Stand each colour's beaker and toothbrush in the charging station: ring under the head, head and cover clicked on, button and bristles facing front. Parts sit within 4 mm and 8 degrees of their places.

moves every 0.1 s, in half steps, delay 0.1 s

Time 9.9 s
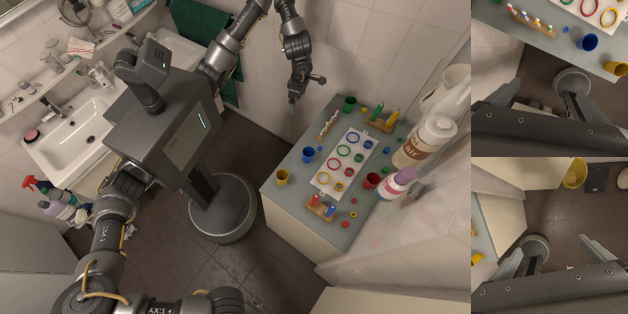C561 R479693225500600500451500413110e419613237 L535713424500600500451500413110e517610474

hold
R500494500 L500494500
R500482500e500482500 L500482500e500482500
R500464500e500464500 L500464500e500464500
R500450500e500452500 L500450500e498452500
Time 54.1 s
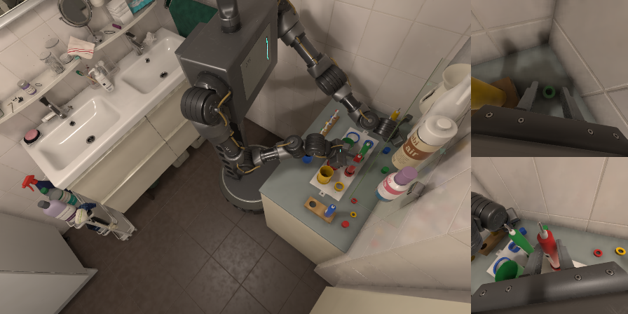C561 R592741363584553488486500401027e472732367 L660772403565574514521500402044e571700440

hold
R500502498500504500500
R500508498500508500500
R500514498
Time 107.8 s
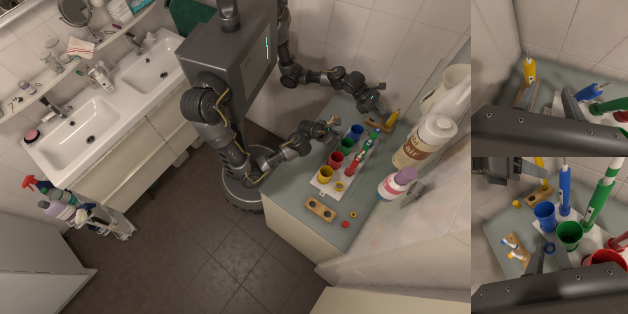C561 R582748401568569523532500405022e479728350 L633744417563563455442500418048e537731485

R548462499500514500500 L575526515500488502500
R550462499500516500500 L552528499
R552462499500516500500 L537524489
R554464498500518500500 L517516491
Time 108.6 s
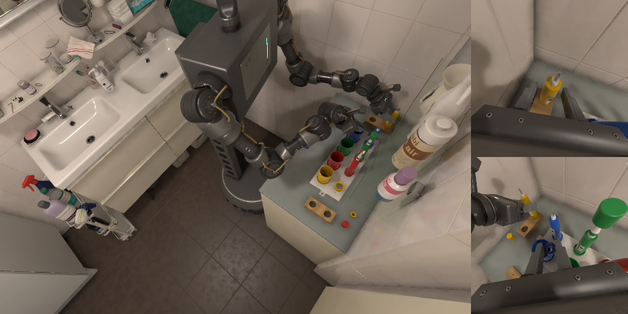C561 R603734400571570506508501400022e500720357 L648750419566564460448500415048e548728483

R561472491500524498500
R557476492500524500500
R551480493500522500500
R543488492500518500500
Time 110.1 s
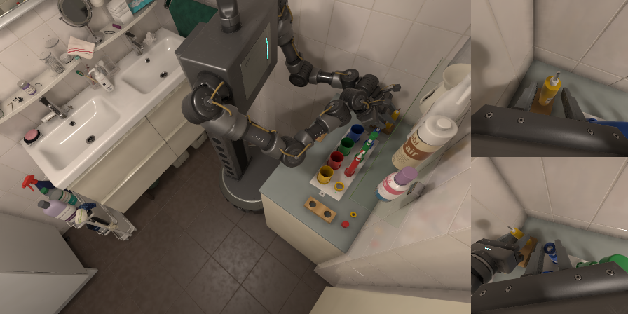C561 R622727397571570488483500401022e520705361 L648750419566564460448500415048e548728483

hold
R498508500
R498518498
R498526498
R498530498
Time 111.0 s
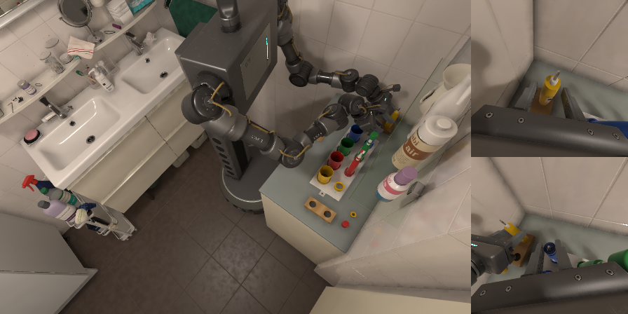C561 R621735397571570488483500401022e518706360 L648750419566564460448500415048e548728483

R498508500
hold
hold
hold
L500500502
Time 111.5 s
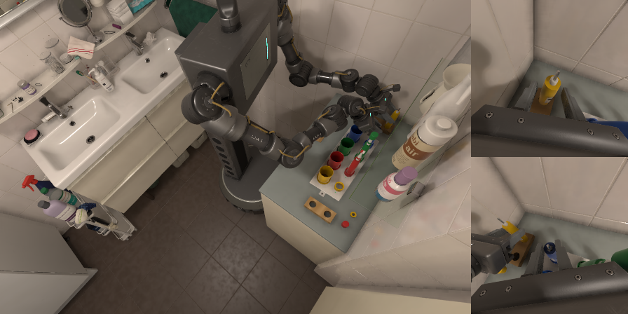C561 R621736397571570488483500401022e518706360 L648750419566564460448500415048e548728483

R500500500500500500517 L500500502500498500473
hold
L500498500
hold
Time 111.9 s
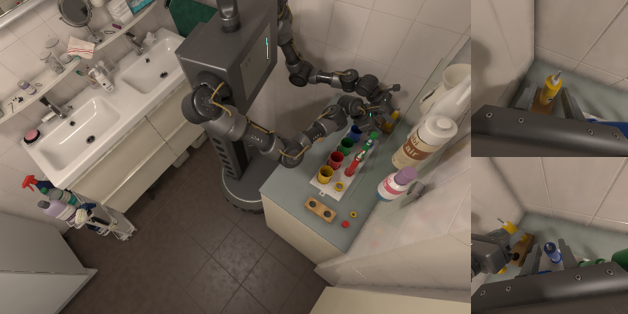C561 R621736397571570488483500401039e518706360 L648750419566564460449500414040e548728483

hold
L500500500
R500496500 L500498500
R500474500 L500490500500500500493
R498446498 L500480500500500500504
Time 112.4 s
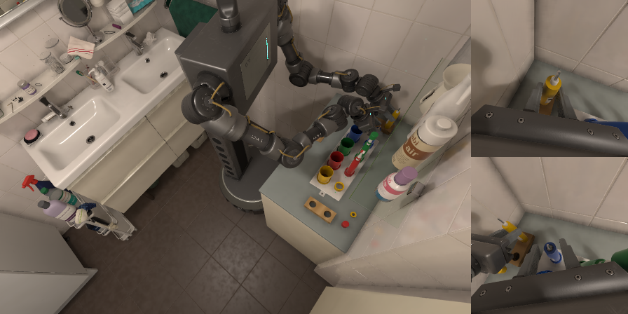C561 R621736397571570488483500401039e518706360 L648750420566564460449500414027e548728483

R496418484500502500500 L500470500
R491406465500504502506 L498464500
R486416433500506502500 L496460499
R478438406500506502500 L490460497
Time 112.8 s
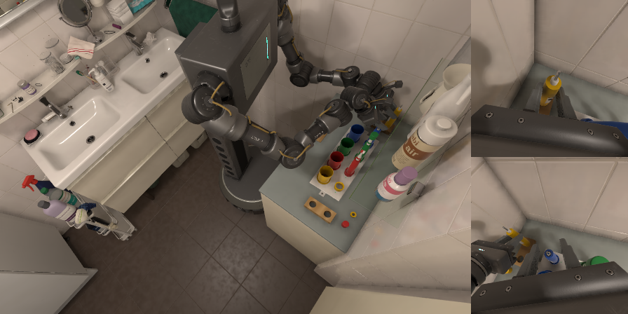C561 R620720392570570487482500402045e519705359 L648745420566564460449500414027e549728482

R472470387500508502500 L477462493500502500500
R464492380500508502500 L464460491
R461512380500508500500 L456462488
R455526383500508500500 L452462487500502500500
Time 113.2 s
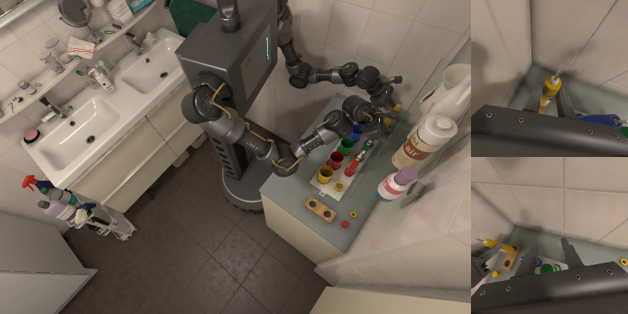C561 R614715370568571484477500403045e513709354 L643737418566564460448500415027e547728480

R454540389500508500500 L449468483
R452546394498508500500 L449468481500504500500
R451554396498508500500 L448470477
R447556401500508500500e433528471 L448470475500504500500
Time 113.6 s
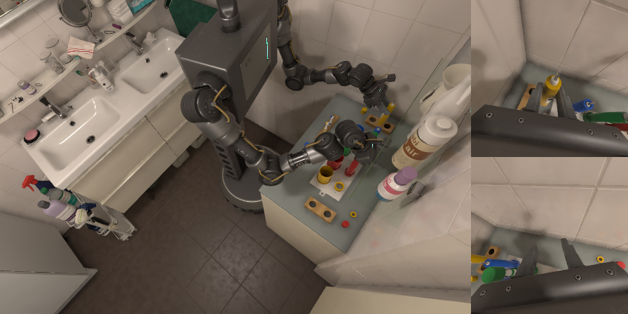C561 R605723349568571481472500404045e501717348 L633730415565564459446500416027e543730478

R446562403500510500500e432526474 L446472473500504500500
R446562407500510500500e432524474 L446474473500504498500
R445570411500510500500e432522474 L443476470500506498500
R443572413500510500500 L445478470500506500500
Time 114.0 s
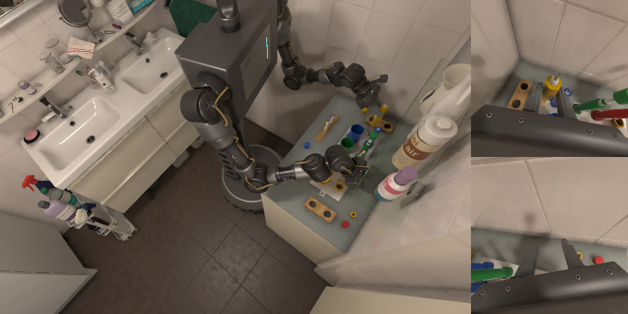C561 R594735330566571477467500406045e487723343 L622725410564564458444501417027e541730480

R444578417500510500500 L444478464500506500500
R444580417500510500500 L446478461500506500500
R447582425500510500500 L446484459500508500500
R448584433498512500500 L443486456498508502500
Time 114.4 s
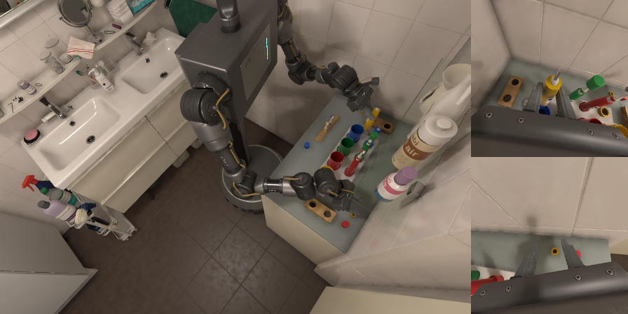C561 R583750313564571473460501408045e474726338 L612721403562564455441501419027e548728486

R460582449498510498500 L445488453500510500500
R475578465500508498500 L444492447500510500500
R489564481 L445496443500510500500
R499550490 L445498441500512500500
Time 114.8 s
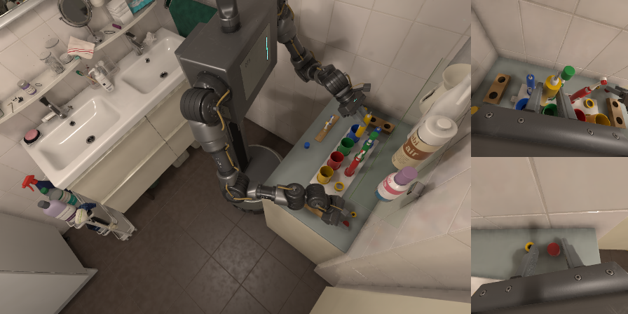C561 R576766304563571468455501411045e465727335 L600719393560564451436500423027e556724486

R504528497 L446502437500514500500
L448506435500514500500
L452510432500514500500
L453516428500514500500
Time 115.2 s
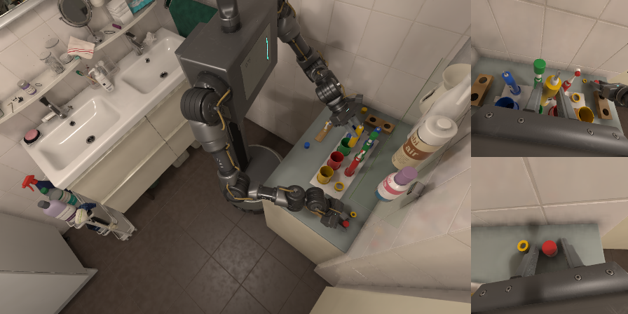C561 R577771303563571468455501411045e466727336 L590719381555564446430501429027e563720480

L457522425500516500500
L463528423500516502500
L466534420500518502500
L468536420498520500500
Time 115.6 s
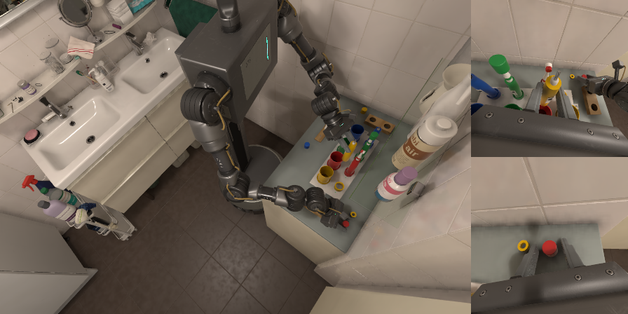C561 R577771303563571468455501411045e466727336 L582724366549564441423500436027e567716471

L475542423498520500500e510482458
L482546428500520500500e504484459
L489546437500518500500
L493544449500518500500
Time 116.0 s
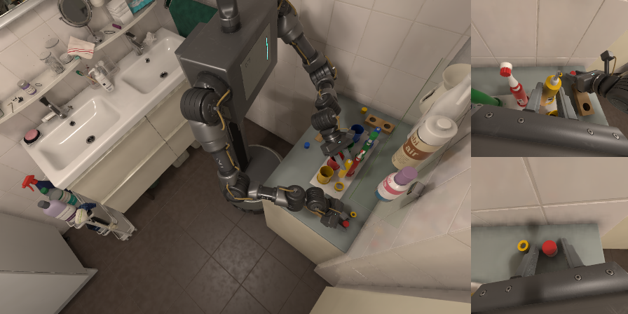C561 R577771303563571468455501411045e466727336 L578733351541564435415501447027e569713462

L497540464500514500500
L501534480500510500500
L501520492
L502506498
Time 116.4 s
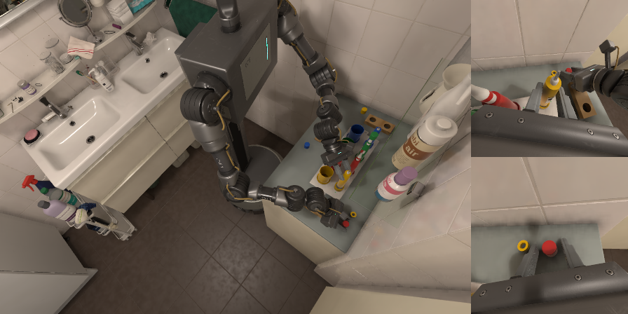C561 R577771303563571468455501411045e466727336 L577741344535564432411501454027e568712458

hold
hold
L500504500500496500500
L500510500500494500500
L500516502
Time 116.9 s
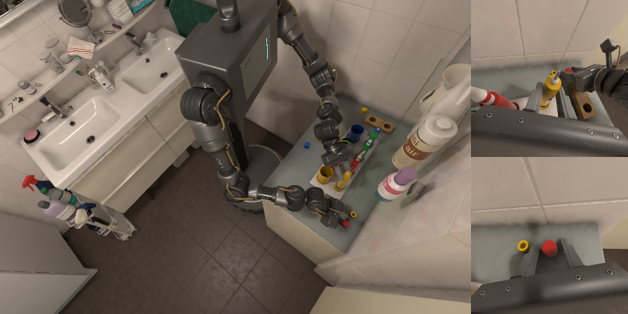C561 R577771303563571468455501411045e466727336 L577741344536564432411501454027e568712458

L500520502
L500524502
L498524500
L500522500
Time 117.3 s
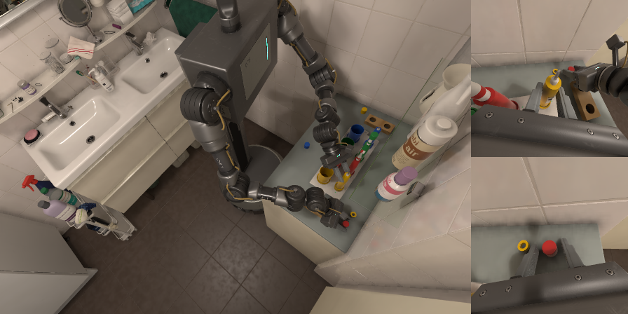C561 R577771303563571468455501411045e466727336 L577745344537564433412501452027e568712458

L500516500
L498510500
hold
hold
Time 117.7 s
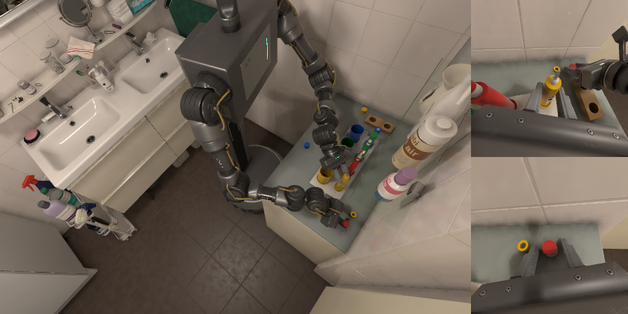C561 R577771303563571468455501411045e466727336 L577748344537564433412501452027e567712458

hold
R500500500500500500469 L500502500500500502517
hold
hold
hold
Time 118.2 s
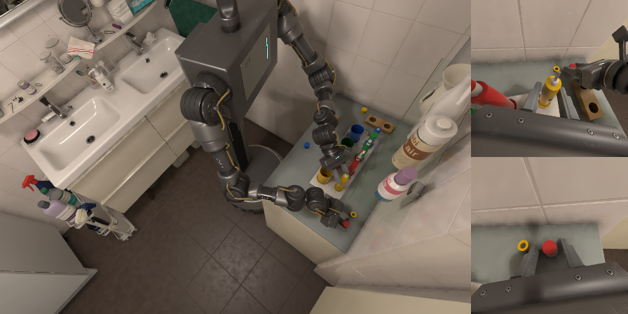C561 R577771303563571468455501411041e466727336 L577749344537564433412500452039e567713458

hold
hold
R501490504500502500500 L494496513
R502468512500504500500 L484492533500498500500
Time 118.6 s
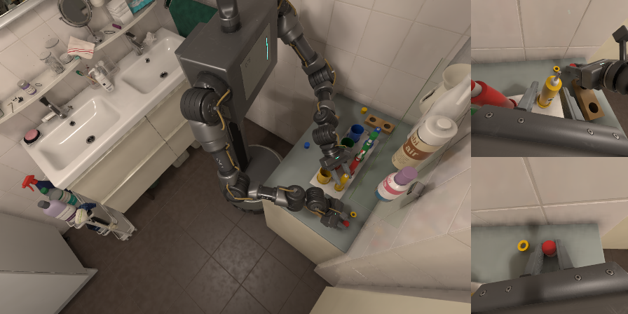C561 R577771303563571468455501411025e466727336 L577749344537564433412500452044e567713458

R506444527500506500500 L479488562504492501500
R511424545500508500500 L483486589511480506500
R515414561 L494486610514472510500
R516410570498504500500 L503490621514470510500
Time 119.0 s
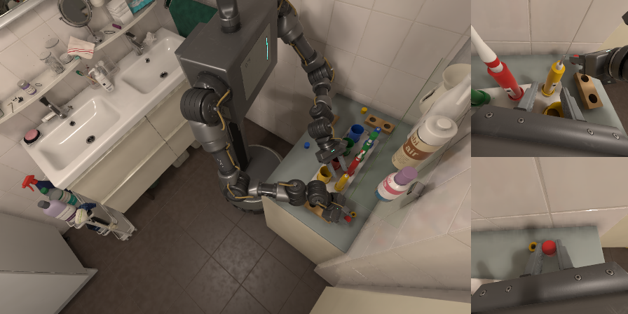C561 R578762308562571466451501413025e467727337 L574747355539567437415500447044e567715466

R517412576498500502500 L514494623514474510500
R518412580500496502500 L520498624512478510500
R518416582500492500500 L523504620509482509500
R519416586500486500500 L527508617509486507500
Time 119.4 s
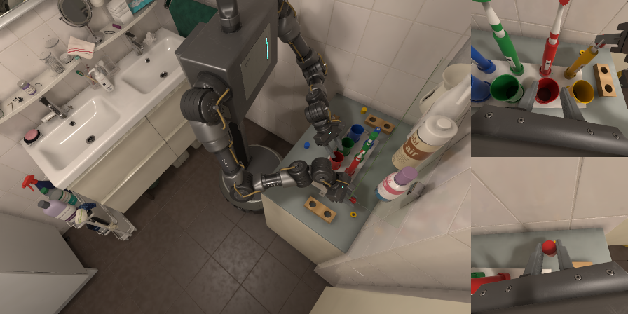C561 R581744322561571465451500413025e473725335 L576745378544575450426499433044e561721481

R519418588500482500500 L529510605507490505500
R519420592500476500500 L529514587
R521422592500474500500 L528514565
R521428592500470500500 L528514542502498500500
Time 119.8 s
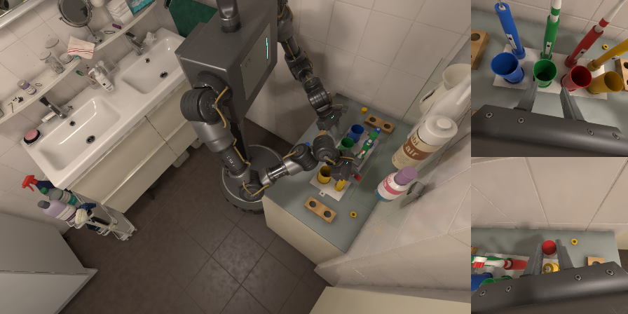C561 R585728340565571472461500408025e482722335 L581747399544579457430499428044e545728495

R522436586500470500500 L524510525
R521448576500470500500 L516506510
R522466557500476500500
R524486539500482500500
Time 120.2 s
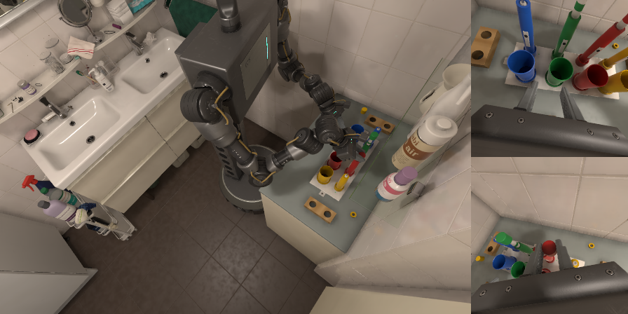C561 R589715357569571486481500402025e491724352 L585749405544579457431500428044e535731497

R519498521500490500500
R511502508
R502500502
hold
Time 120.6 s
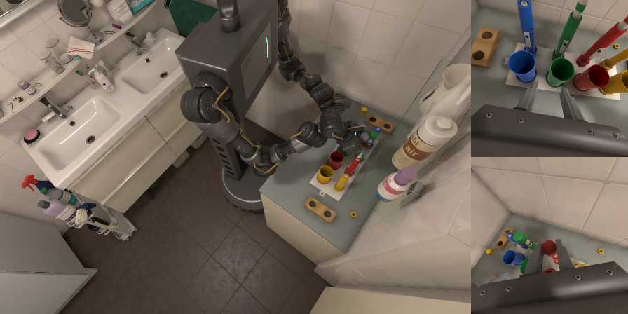C561 R593713363570571492489500401025e494724360 L585749405544579458431500428044e536731497

hold
R500504500
R500508498
R500516498
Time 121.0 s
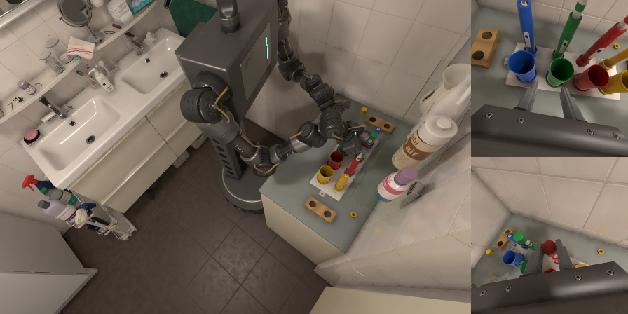C561 R592713363570571492489500401025e494724360 L585749405544579458431500428044e536731497

R500522498
R500528500
R500532500
R502536500
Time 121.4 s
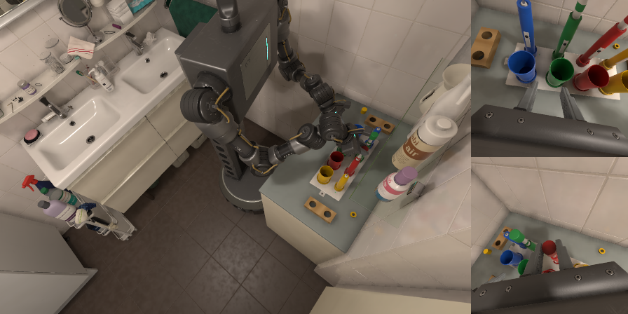C561 R593717362570571492489500401025e492725361 L585749405545579458431500428044e536731497

R502538500
R502536500
hold
R502514498
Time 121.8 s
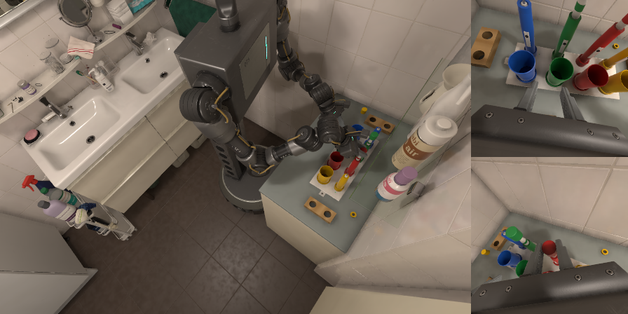C561 R593720363572569492489500401025e489726361 L585749405545579457431500428044e536731497

R499492496
R502488498
R500486500
hold
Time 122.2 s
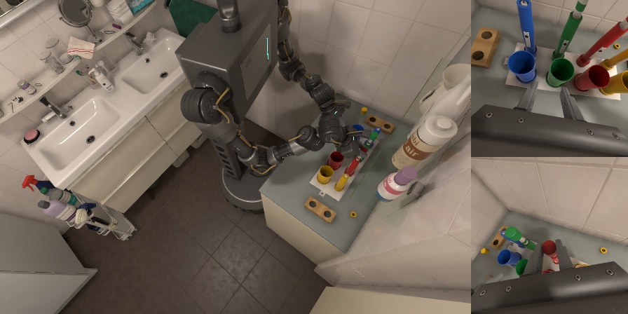C561 R593720362570571492489500401025e491726361 L586750405544579458431500428044e536731497

R496494501
hold
hold
R500508500
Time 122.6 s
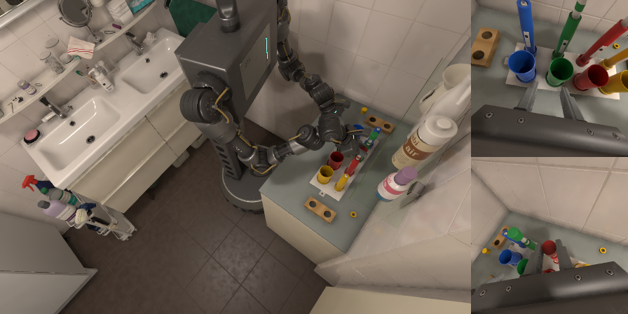C561 R592719362570571492489500401025e491725361 L585749405545579458431500428044e536731497

R498512500500498500517
hold
hold
hold
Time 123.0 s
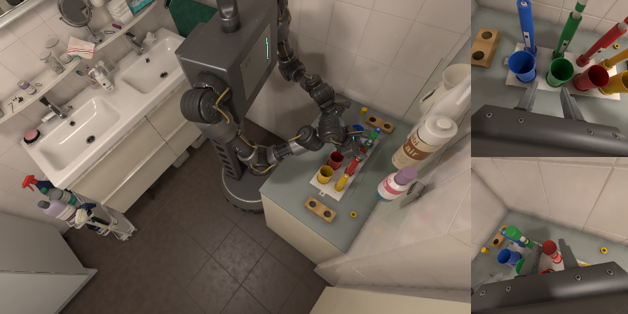C561 R592720362570571493490500401042e490726362 L585749405545579458431500428044e536731497

R498500500
R478494501500502498500
R455486498500504498500
R448484473499510496500
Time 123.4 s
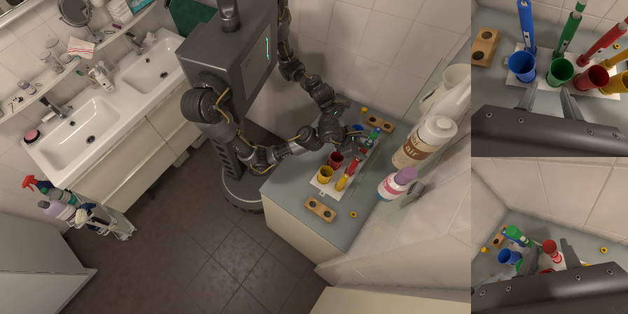C561 R591720362570571493489500401042e489726361 L585749405544579458431500428044e536731497

R455492442499518494500
R471512411499524492500
R484534391499526492500
R492556388497524496500
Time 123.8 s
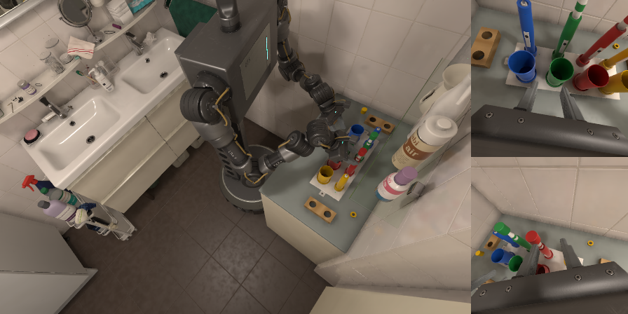C561 R582719353572568484479500402042e481727348 L585749405544579458431500428044e536731497

R495568396498520498500
R496578406500516500500
R496582420500512502500
R499582436501508504500
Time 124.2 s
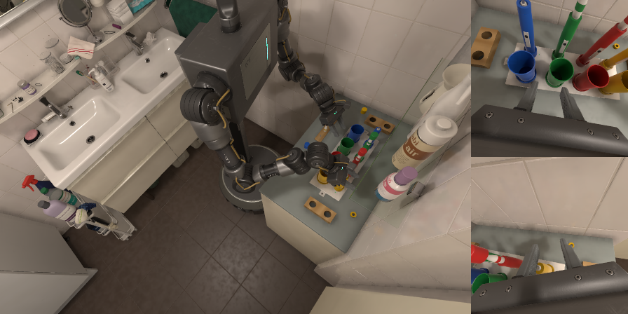C561 R581731332570567474465500406042e473729347 L585749405544579458431500428044e536731497

R501572449501504506500
R503560465503502506500
R507542477
R505522489
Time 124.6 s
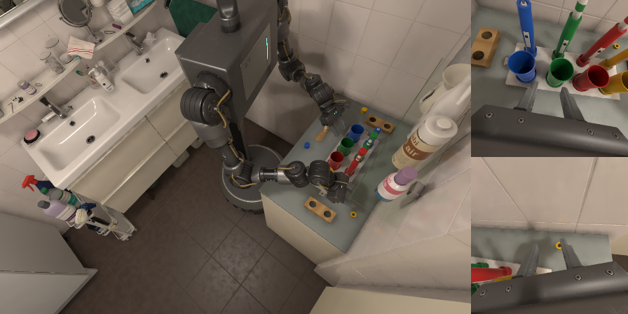C561 R581746321567569472462500408042e472730351 L585749405544579458431500428044e536731497

hold
hold
hold
R503518493500506500503 L507498507493508495500
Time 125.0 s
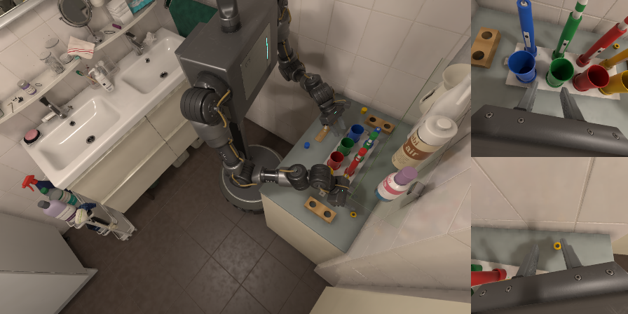C561 R582749320566569472461500408042e472730351 L585749405544579458431500428044e536731497

R508538487500510500500 L515496518488516490500e419516498
R513560478500512500500 L516494526486520486500e415514500
R515572476500510500500 L516492530484520484500e454504521
R517576479 L516494540482522484500e484492559
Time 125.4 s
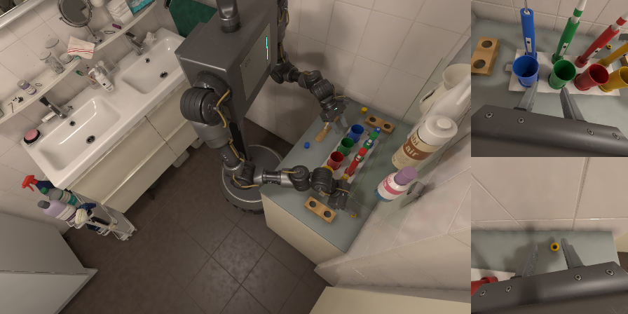C561 R584757316564570468456500410045e472730350 L588748408545572447424500435044e525733497

R518568487500500500500 L512496555480524485485e499482591
R515554494 L502494568478526485500
R510542497 L487498579478524487500
R504522497 L466504588482518490500
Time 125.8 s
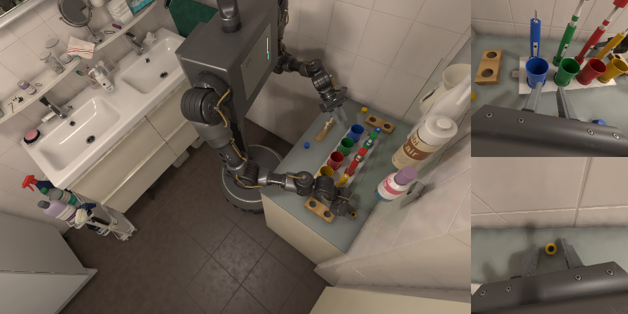C561 R587770314564570468455500411045e476729350 L589748419542559431414500448029e522730512

L450520590487508494500
R500500500 L450544572498498498500
L462568542507488503500
L487580506513480506500
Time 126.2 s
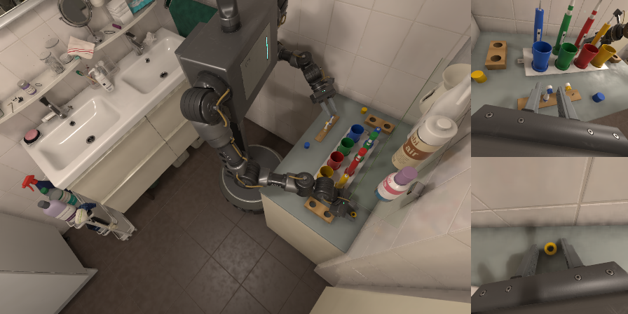C561 R587772314564569468455500411045e477729350 L581753435540554426412500452029e509723531

L508580483516478510500
L518564473511484508500
L517544475
L510524486
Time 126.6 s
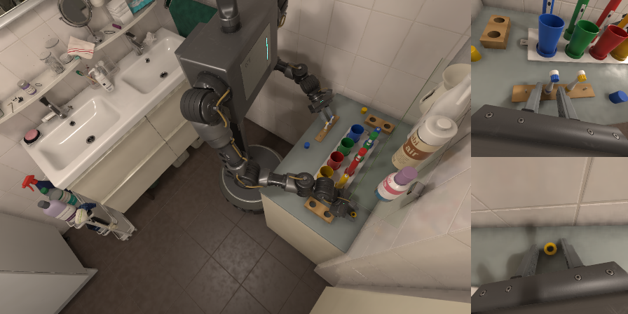C561 R587772313564570468455500411045e477729350 L582767432546562436419500442029e501727520

L503508495
hold
hold
hold
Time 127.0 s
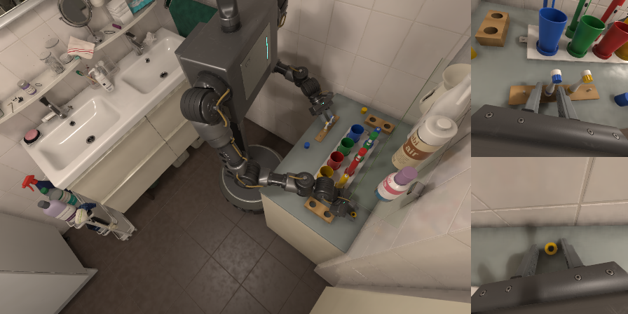C561 R587772314564570468455500411045e477729350 L583769431546562436419500442029e501728517

L500500500502500500471
hold
hold
hold
hold
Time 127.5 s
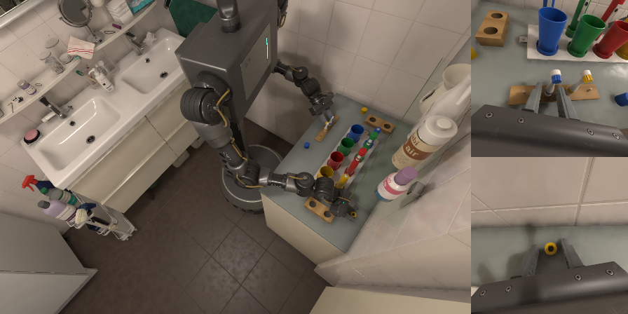C561 R587772314564570468455500411045e477729350 L583769431546562437419500442029e501728517

hold
hold
hold
L500488500
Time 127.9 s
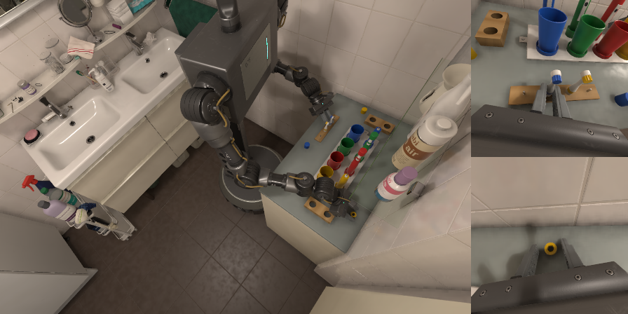C561 R587772314564570468455500411045e477729350 L583769431546562437419500442013e501728517

L500466500
L511446490
L529434474
L548432457e577514471
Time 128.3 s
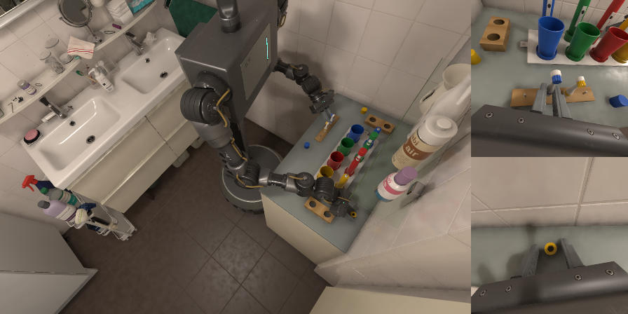C561 R587772314564570468455500411045e477729350 L583764431546562437419500442013e503728518

L563432444
L568432440
L570430437
L568432440
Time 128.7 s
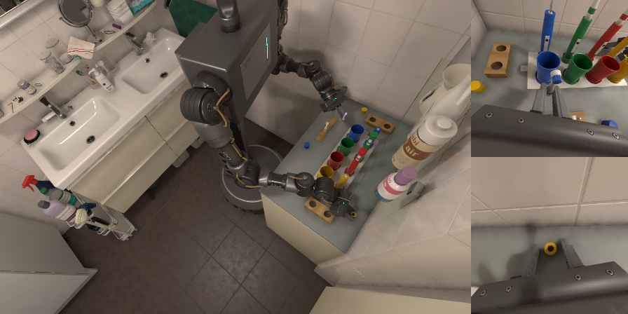C561 R587772314564570468455500411045e477729350 L594750421546562437419500441013e521731511

L568432440
L568434440
L566438440
L559446445
